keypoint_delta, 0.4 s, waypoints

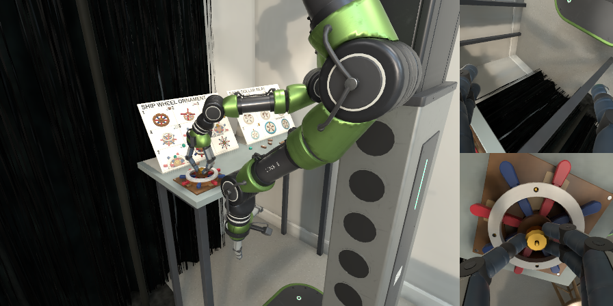R -120 377 857, 1 100 -1, 93 -2 -37, 16, tips 0 -18 145, 12 15 146, -12 15 146. L 36 487 631, 22 72 66, -41 68 -61, 126, tips 0 75 145, 12 -74 147, -12 -74 147. Base. Camera 1225, -1 35 94, 100 4 0

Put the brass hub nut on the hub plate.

R502502501519499502477499494t500509497i500493498m500492497 L500500500 B500500500
